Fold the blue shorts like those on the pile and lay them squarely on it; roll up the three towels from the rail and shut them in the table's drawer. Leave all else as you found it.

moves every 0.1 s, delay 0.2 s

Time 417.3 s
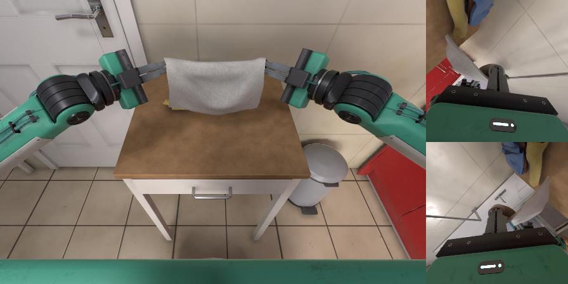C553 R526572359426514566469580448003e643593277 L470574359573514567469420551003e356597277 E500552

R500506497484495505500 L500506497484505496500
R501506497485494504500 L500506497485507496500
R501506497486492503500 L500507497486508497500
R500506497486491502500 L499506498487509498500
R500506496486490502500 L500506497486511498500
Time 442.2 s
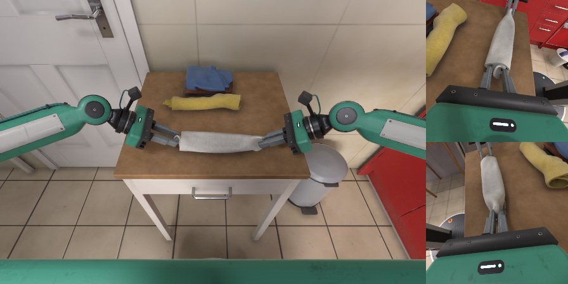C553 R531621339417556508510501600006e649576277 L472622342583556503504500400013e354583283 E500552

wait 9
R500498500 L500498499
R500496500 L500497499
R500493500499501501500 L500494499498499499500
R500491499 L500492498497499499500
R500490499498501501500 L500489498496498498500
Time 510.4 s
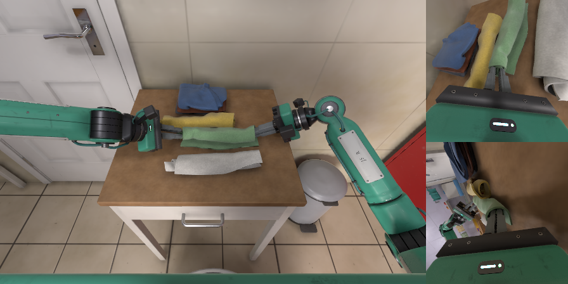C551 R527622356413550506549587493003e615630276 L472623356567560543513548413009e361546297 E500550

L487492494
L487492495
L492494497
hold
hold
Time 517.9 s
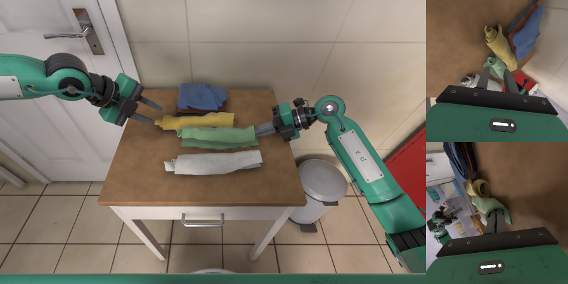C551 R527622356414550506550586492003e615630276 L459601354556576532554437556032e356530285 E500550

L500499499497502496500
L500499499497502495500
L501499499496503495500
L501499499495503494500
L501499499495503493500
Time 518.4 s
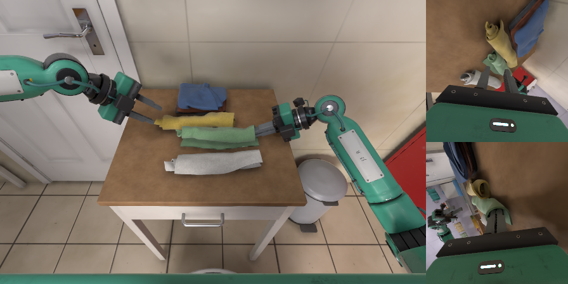C551 R527622356414550506550586492003e615630276 L459601354563574525551437558032e354536284 E500550

L500499499496504492500
L500499499496504492500
L500499499495504491500
L501498499494505490500
L500499499496503493500
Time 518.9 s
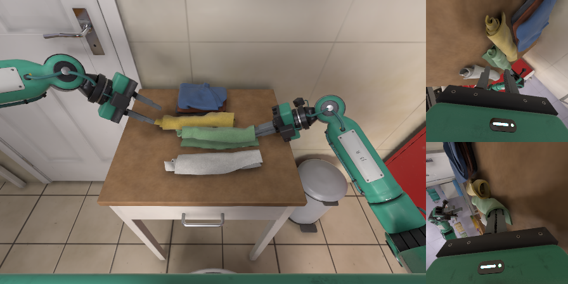C551 R527622356414550506550586492003e615630276 L459601354573567514547436561032e352544284 E500550

L500499499
hold
hold
L501500499482486499500
L501500499464472497500e504486504
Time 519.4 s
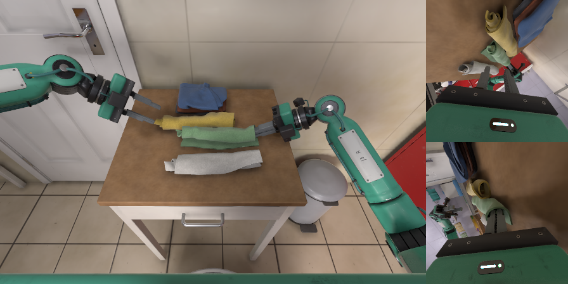C551 R527622356414550506550586492003e615630276 L459601354579561509544435562032e351549284 E500550

L501499499456466496500
L500499499457466495500e505481503
L500499499456465495500
L500499499456465496500
L500499499455465496500
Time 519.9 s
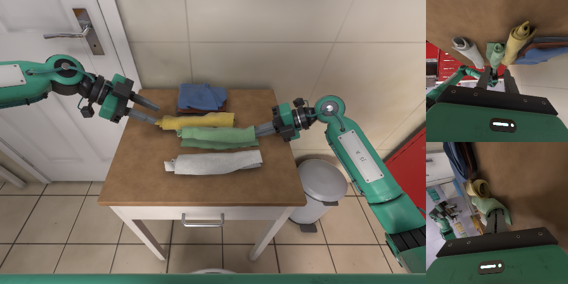C551 R527622356414550506550586492003e615630276 L459601354579561509491497600032e353540285 E500550

L500499499456466496500e504490503
L500499499456465496500e502496502
L500499499457466496500e501501502
L501499499456465495500e501501502
L500499499456465495500e502499502
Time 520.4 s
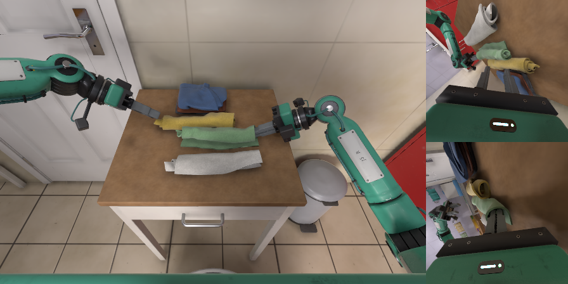C551 R527622356414550506550586492003e615630276 L459602354578562508445561557032e355536286 E500550

L500499499456465496500e501502502
L501499499456466496500e501501502
L500499499456465496500e501501502
L500499499456465495500e502499502
L500499499456465495500e502499502
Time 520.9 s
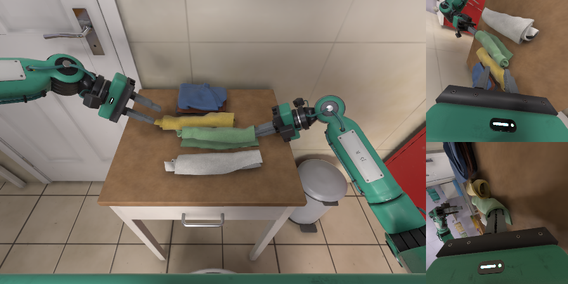C551 R527622356414550506550586492003e615630276 L459602354578562508449571451032e355536286 E500550

L501499499455465495500e501502502
L501499499456466496500e501501502
L500499499459468496500e501501502
L500499499473479497500
hold
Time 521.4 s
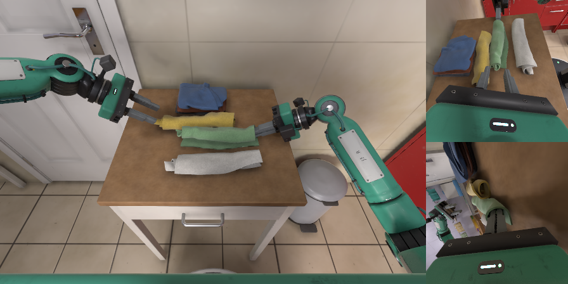C551 R527622356414550506550586492003e615630276 L459601354578562508498516401032e355535286 E500550

hold
hold
L501501499500500500497
L501505499500500500497
L501510499500501500500
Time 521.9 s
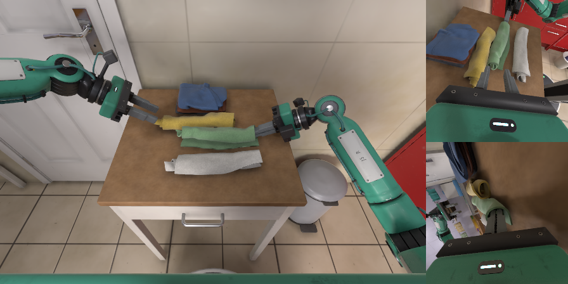C551 R527622356414550506550586492003e615630276 L459602354579561508510500401029e355536286 E500550

L501514500500502499500
L503518500
L504520500501501498500
L505520500501501498500
L506519500500502498500
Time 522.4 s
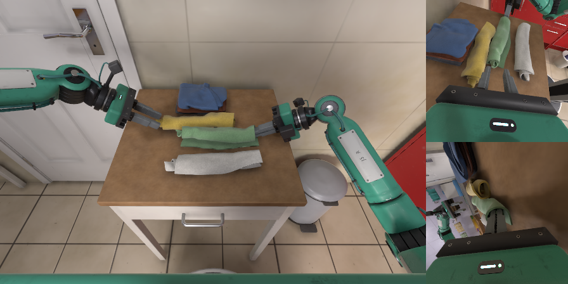C551 R527622356414550506550586492003e615630276 L460609354579560507509500400029e356539288 E500550

L509517500
L511517501500501499500
L513514501501501499500
L515512500501501498500
L516507500
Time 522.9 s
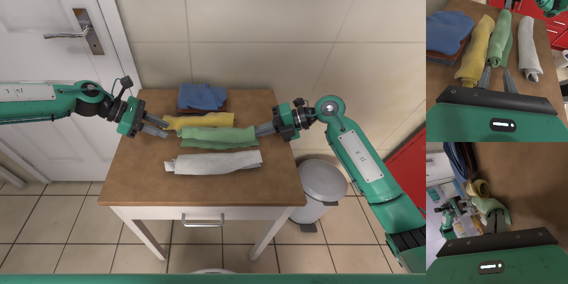C551 R527622356414550506550586492003e615630276 L465619355581558504506500400029e358546293 E500550

L515505500500500499500
L511501500
L507500499500500499500
hold
hold
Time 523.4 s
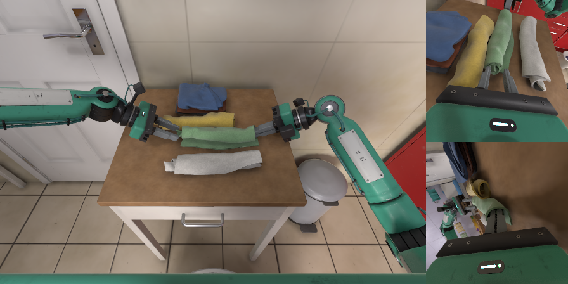C551 R527622356414550506550586492003e615630276 L471622355583556504505500400029e362550298 E500550

hold
L500499499500500500471
hold
hold
hold
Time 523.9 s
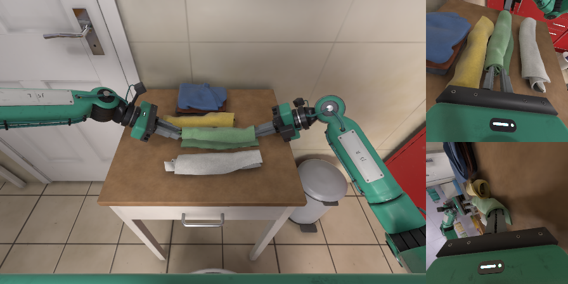C551 R527622356414550506550586492003e615630276 L472622355583556504505500400005e362550298 E500550

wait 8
R500494498501500500500 L500494499502500500500
R500489497502501501500 L500490498504501499500
R500486496502501501500 L500487497506501499500
R500488496502501501500 L500488497506502499500
R500488497503501501500 L500488498507502499500
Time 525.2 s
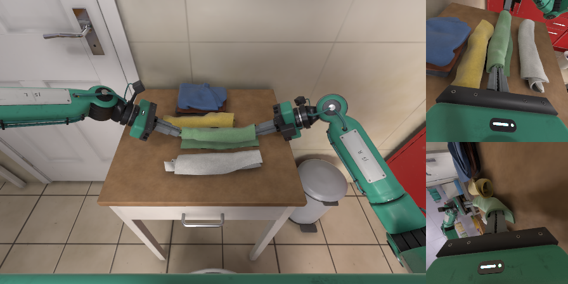C551 R527619355413549508549587493003e616629276 L472619355583555506504505400003e361550297 E500550

R500489498503501501500 L500489498507503498500
R500489498503501501500 L500489497508503498500
R500489497503501501500 L500491497509503498500
R501490497504501501500 L500491498510503498500
R501491497504502501500 L500491498511504498500
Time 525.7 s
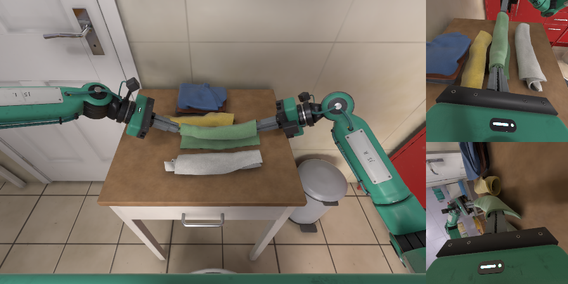C551 R527613355413547512547588497003e617629275 L472614354585552509500518402003e358550294 E500550

R500491497505502501500 L500491498512505498500
R500491497506501501500 L500491497513505498500
R500491498506501501500 L500491497515505498500
R500491498506502501500 L500491498516505499500
R500492498507502501500 L500491498517506499500
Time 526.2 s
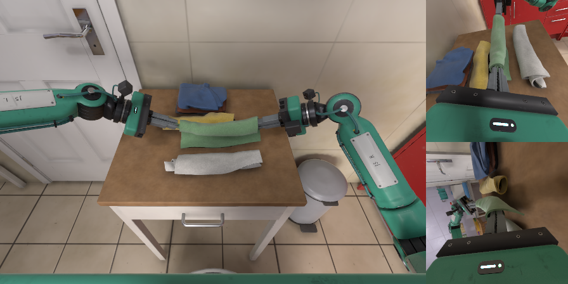C551 R527609354412544519545589503003e618629273 L472610353588546513493539408003e355555290 E500550

R500492497508501501500 L501492498517506499500
R500493497508501500500 L501493498518506498500
R500492498508501500500e498504496 L500493498518506498500
R500493498507501500500e497504496 L500493498519506499500
R500493498507501500500 L500493498519506500500
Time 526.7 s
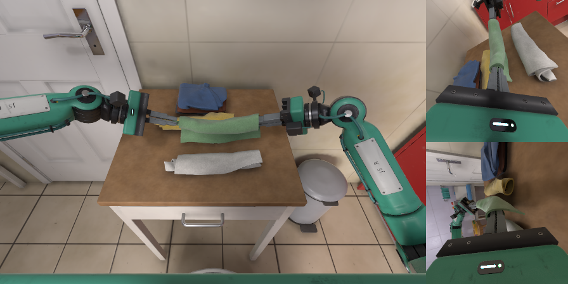C551 R527605353413541526545588513003e619630271 L472607353590540516485564424003e353559287 E500550

R500495498508501499500 L500494498519506500500
R501496498508501499500 L500495498519506500500
R500496498508501498500 L501496498518505500500
R500495498507501498500 L501496498518505500500
R500496498507500498500 L500497498518506500500
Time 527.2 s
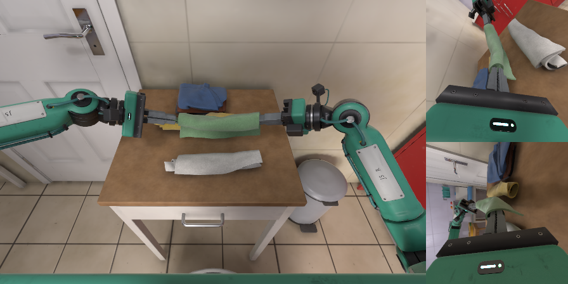C551 R527603352414538533546585524003e619631268 L472604352592534519478585452003e351565284 E500550

R501497499507500498500 L500498499518506500500
R500497499508500497500 L500497499517505500500
R500497499508500497500 L501497498517505500500
R500498498507500497500 L501497498518505501500
R501498498507500497500 L501498499519505501500
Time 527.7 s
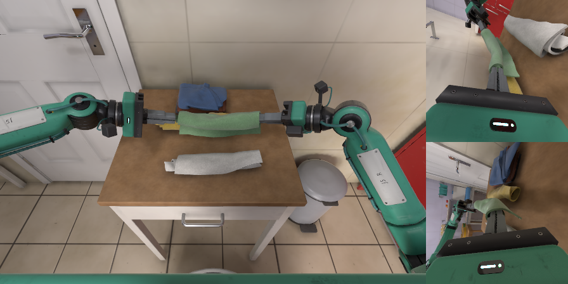C551 R527601352416537539550579535003e619631267 L472603352594528520474596486003e350573281 E500550

R500497498508500497500 L500497499519505500500
R500497499508500496500 L500498498518505500500
R500498499508500496500 L500498498518504501500
R500498498507500496500 L501497499518504501500
R500498498507499496500 L501497499518504501500
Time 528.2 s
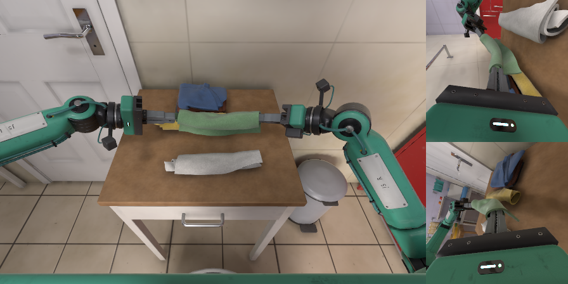C551 R527601352418536544555570545003e621631266 L472602352595523521473594521003e351580279 E500550

R500498499508499496500 L501498499518504501500
R500498499508499496500e499502499 L501499498519504501500
R500498499507499496500 L500499498519504502500
R500498499507499496500 L500498499518503502500
R501499499507499496500 L500498499517503502500
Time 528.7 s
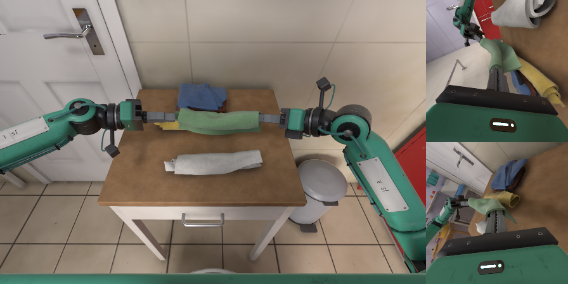C551 R527600352420536548559559555003e621631265 L472602352596519520473581552003e351586277 E500550

R501499499505499498500 L501499499511502501500
R501499499502499499500
R500499499 L500499499501500500500
hold
hold
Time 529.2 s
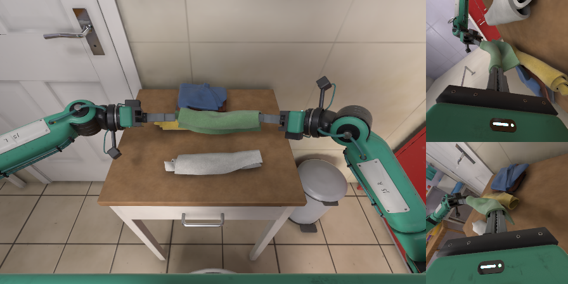C551 R527600352420536549560554559003e622630265 L472601352596517521473571565003e352588276 E500550

hold
R501499499503499498500 L501499499508501502500
R501499499506499496500 L501499499515503503500
R500499499508498496500 L500499499518504504500
R500499499508498495500 L500499499518504504500e502504501
R500500499507498495500 L500499499518504503500
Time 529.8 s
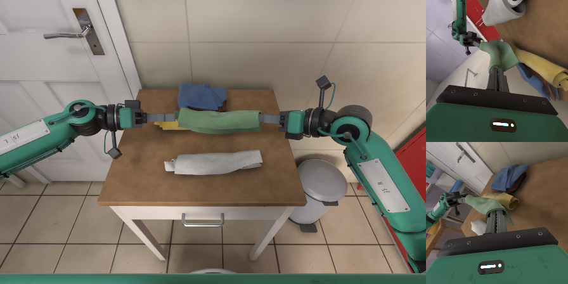C551 R527600352421536550561548563003e622630265 L472601352596518521473560575003e352590276 E500550

R500499499507498495500 L500499499518504503500
R500499499507498495500 L500499499518504504500
R500499499507498495500 L500499499519505504500
R501499499506498495500 L500499499519505504500
R501500499506497494500e510489503 L500500499518505504500
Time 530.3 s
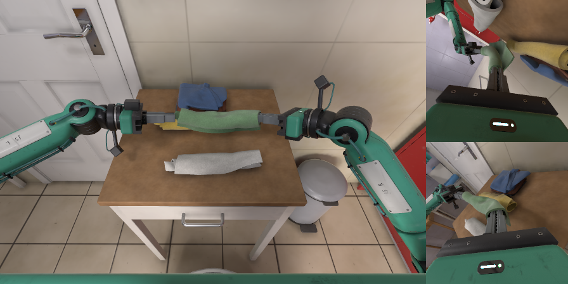C551 R527600352422536552562534570003e624628265 L472601351596518519476531592003e353593276 E500550

R500500499507497494500e520478505 L501499499518505503500
R500499499507497494500e526470506 L501499499518506503500
R500499499507497494500e526467507 L500500499518506503500
R500499499507497495500e524466507 L500500499519506503500
R500500499506497495500e521467508 L500500499519505503500
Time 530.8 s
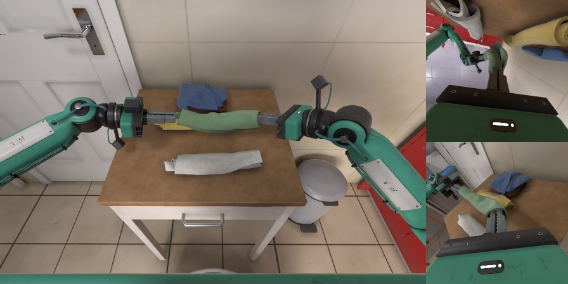C551 R527600352423538552562521576003e631621267 L472602351597518516484501599003e355596276 E500550

R501500499506497494500e519467508 L500499499518505503500
R501499499506497494500e517466508 L500499499518505503500
R501499498507497494500e515466507 L500500499518506503500
R500499499507496494500e513466508 L500500499518506503500
R501500499506496495500e511467508 L500500499518505503500
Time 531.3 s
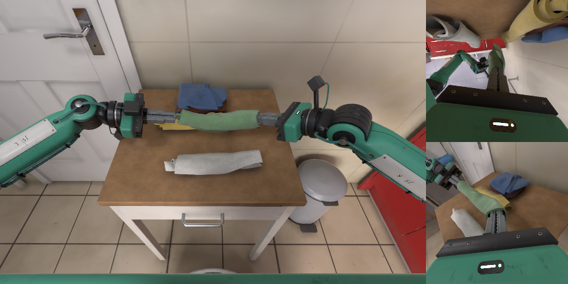C551 R527600352425539552559506581003e642603271 L472602351597519513494468595003e357599276 E500550

R501500499506496495500e509468508 L500499499518505503500
R500500499506496494500e508469508 L500499499519505503500
R500499499507496494500e505470508 L500500499519505503500
R501500499507497494500e505470507 L500500499518505503500
R500500498506496494500e504473507 L500500499517505503500
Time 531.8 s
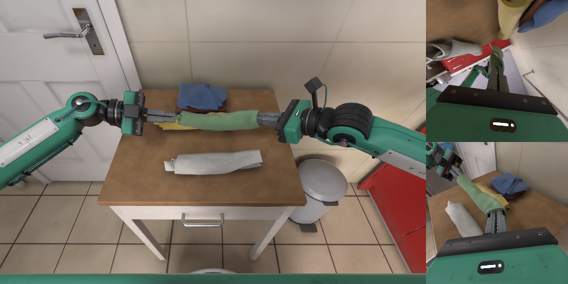C551 R526601352425541552553490584003e647586275 L472602351597521510505439579003e358602277 E500550

R500500499506496494500e502476507 L500500499518505504500
R500500499506496494500e501477507 L499501500518505504500
R500500499506496494500e500478507 L499501499518506504500
R500500499506496494500e499479507 L500501499518506504500
R500500499506496495500e499480506 L500500499518506504500
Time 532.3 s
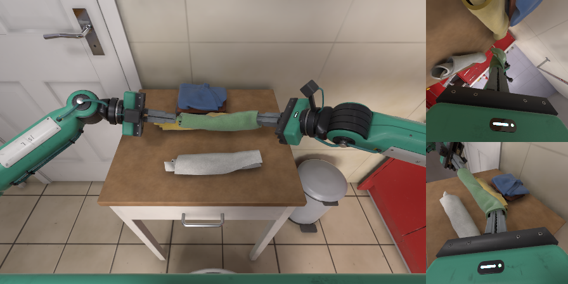C551 R527601352426542552545475586003e649572278 L472603352597525508516418554003e360604277 E500550

R499501499506496495500e498480507 L500500499518506504500
R499501499506496494500 L500500499517506504500
R500501499507496494500 L500501499517506504500
R500501499507496494500 L499501499517506504500
R500501498506496494500 L499501499518506505500
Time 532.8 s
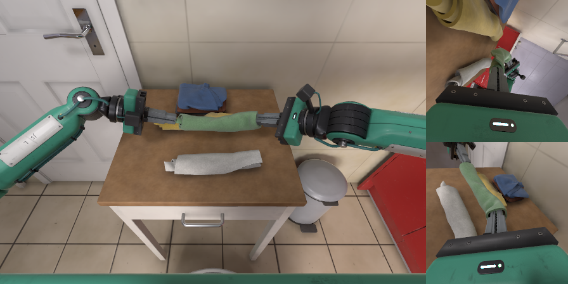C551 R526602352426544551535460585003e649561281 L472604351595530506528406521003e362606279 E500550

R500501498506496494500 L500501499518507505500
R500501499506496494500 L500501499517507505500e502498505
R500501499506496494500 L500501499515507504500
L499500499510504503500
hold
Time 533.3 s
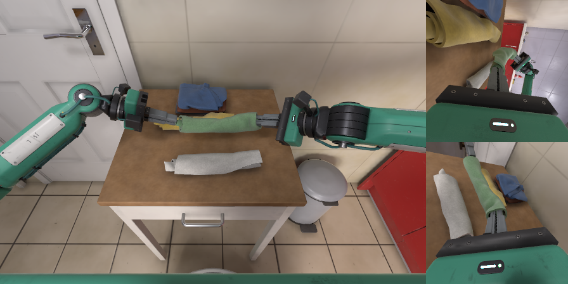C551 R527603352427546551525449582003e648555283 L472605352593536505536407490003e363606280 E500550

R500499499
hold
hold
hold
R500500498501499499500e499493502 L500500498501501500500
R500502497501499498500e498493503 L500502497502501501500
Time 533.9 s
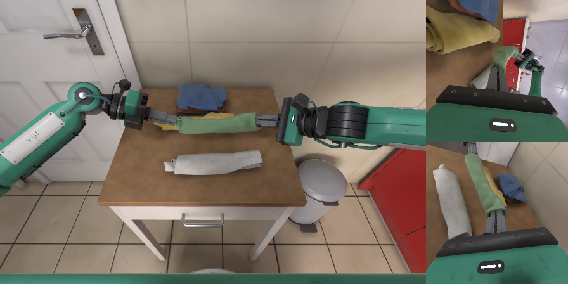C551 R526603352427546551522446581003e647553283 L472605351593538505538409481003e363605280 E500550

R500505495501499497500e498494503 L499505495503501502500
R500508493502498496500e498496503 L499507493504501504500
R500509492502497495500e497495504 L500510492505502505500
R500510493502497495500e496497505 L500510493505503505500
R500511495502498495500 L499511495504503505500
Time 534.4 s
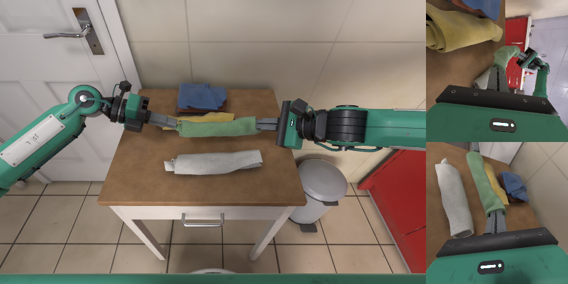C551 R527607349428549549516443580003e646550284 L472608349591542505542412475003e362605279 E500550

R500512496502498495500 L499511496504502504500
R500511498502498495500 L499511498504501504500
R500510500502498495500 L500512500503501504500
R500511501501498496500 L500511502502502504500
R501511503501498496500 L500511503502502504500
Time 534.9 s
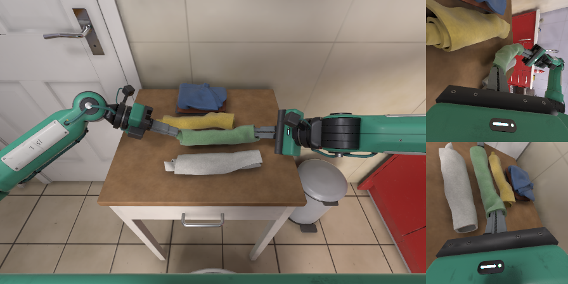C551 R526613348431553548508439579003e645550287 L472614348588548505547417468003e362605279 E500550

R501510504501498496500 L499510504502501504500
R500508504501498496500 L500509504502501504500
R500507505500499497500 L500508505502501503500
R500507506500499497500 L500507506502501502500
R500506507 L500506508501500502500
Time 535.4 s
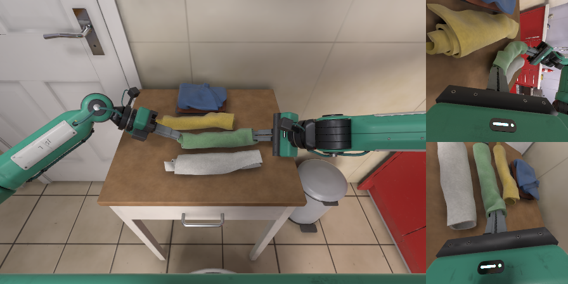C551 R526618350432557547502438578003e642548290 L473620350585553504551421465003e363606281 E500550

R500505508501499497500 L499505509501500502500
R501504508 L499504509501500502500
R500503508500499498500 L500503507
R501502506 L500502505
R500501503 L500501504501500501500
